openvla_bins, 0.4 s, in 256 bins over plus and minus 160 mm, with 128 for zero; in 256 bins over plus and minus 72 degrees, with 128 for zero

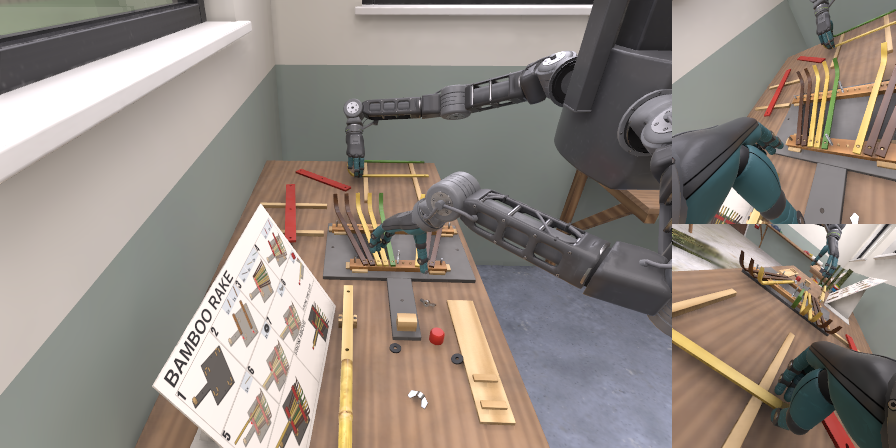R 81 -190 1481, 0 84 54, -1 54 -84, 17, tips 15 31 124, 23 63 125, 6 62 125, -10 40 66. L 144 70 880, 0 84 54, 69 39 -61, 96, tips 15 12 123, 21 -106 124, 4 -106 125, -13 -107 122. Base. Camera 650, 0 -84 -54

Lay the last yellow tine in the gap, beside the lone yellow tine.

128 132 130 128 128 128 0 128 132 128 128 124 128 128 125 128 128 128 128 128 128 128 128 128 128 255 128 128 128 128 128 128 128 128 128 128 128 128 128 128 128
